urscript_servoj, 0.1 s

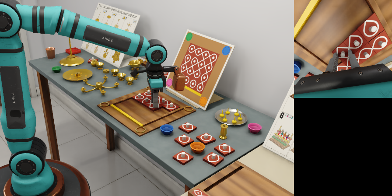R joints 21 -3 114 0 68 1, 570 -196 33, 0 0 -100, 37 93 0, 32. Camera -83 -1249 703, 45 76 -46, 86 -51 0
servoj([0.3662, -0.0505, 1.9949, -0.0016, 1.1930, 0.0170])
rq_move(182)

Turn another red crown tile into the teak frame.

servoj([0.3663, -0.0535, 1.9895, -0.0012, 1.2018, 0.0339])
